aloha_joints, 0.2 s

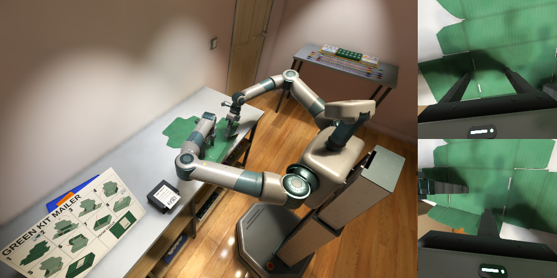R joints 101 26 -108 97 -69 57 -132, 599 -14 901, -7 37 -93, 24 -90 -37, 0. L joints 88 33 -91 100 -91 88 -98, 609 152 875, -2 -1 -100, 27 -96 0, 104. Torso joints 645. Base. Camera 53 751 1845, 47 -50 -73, -71 -71 4
[1.540, 0.584, -1.593, 1.739, -1.588, 1.536, -1.714, 0.81, 1.755, 0.457, -1.892, 1.696, -1.199, 0.997, -2.302, 0.00, 0.645, 0.000, 0.000, 0.000]

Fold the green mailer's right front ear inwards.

[1.522, 0.586, -1.600, 1.730, -1.589, 1.526, -1.744, 0.81, 1.755, 0.454, -1.878, 1.520, -1.129, 1.133, -2.474, 0.00, 0.644, 0.000, 0.000, 0.000]
